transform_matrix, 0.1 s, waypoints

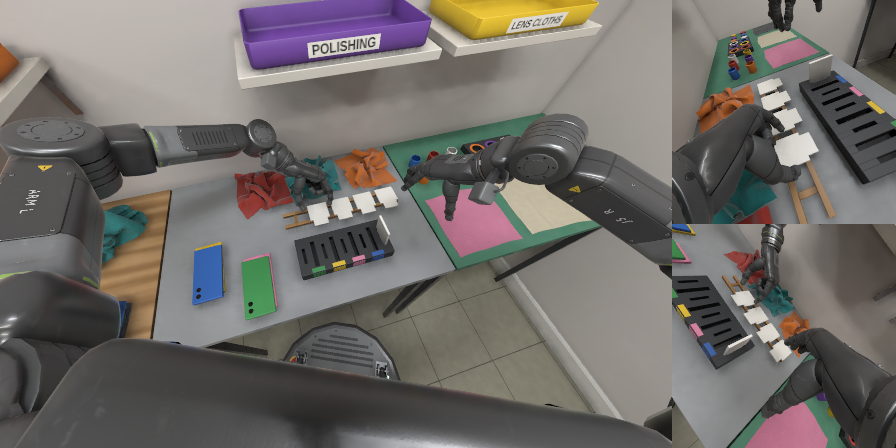R 436 -146 154, 0 0 -100, 65 76 0, 96, tips 15 -12 123, 21 106 124, 4 106 125, -13 107 122, -28 104 102. L 471 124 47, -37 -17 -92, -40 92 -1, 41, tips 15 -9 124, 15 -85 125, 6 -44 74, -10 -40 67, -22 -39 60. Base. Head 8 54. Camera 97 10 555, 52 8 -85, 14 -99 -1
right matrix: -0.761 0.649 0.003 0.436 0.649 0.761 -0.004 -0.146 -0.005 -0.001 -1.000 0.154; gripper: 0.096; thumb: 0.015 -0.012 0.123; index: 0.021 0.106 0.124; middle: 0.004 0.106 0.125; ring: -0.013 0.107 0.122; little: -0.028 0.104 0.102
left matrix: -0.839 -0.402 -0.366 0.471 -0.366 0.916 -0.167 0.124 0.403 -0.006 -0.915 0.047; gripper: 0.041; thumb: 0.015 -0.009 0.124; index: 0.015 -0.085 0.125; middle: 0.006 -0.044 0.074; ring: -0.010 -0.040 0.067; little: -0.022 -0.039 0.060
base: 0.000 0.000 0.000
head: 0.139 0.943

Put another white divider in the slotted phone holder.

left matrix: -0.836 -0.405 -0.369 0.471 -0.370 0.914 -0.164 0.124 0.404 0.000 -0.915 0.027; gripper: 0.040; index: 0.015 -0.086 0.125; middle: 0.006 -0.044 0.075; ring: -0.010 -0.041 0.065; little: -0.021 -0.039 0.059
base: 0.000 -0.001 0.000
head: 0.139 0.942
